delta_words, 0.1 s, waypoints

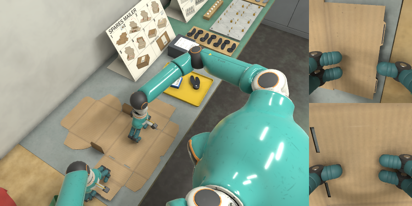R -67 1079 661, -1 100 -1, -51 -1 -86, 46, tips 0 -32 130, 12 31 131, -12 31 131. L -224 1069 410, 11 98 17, -52 21 -83, 43, tips 0 29 129, 12 -31 131, -12 -31 131. Base. Camera 1881, 0 79 61, 100 1 0

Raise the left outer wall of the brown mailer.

R right 1 down 7 tipaway 0 open 2t500500501i500502502m500503502 L left 2 down 9 near 1 tipaway 0 close 2t500498501i500500500m500500500 B500500500
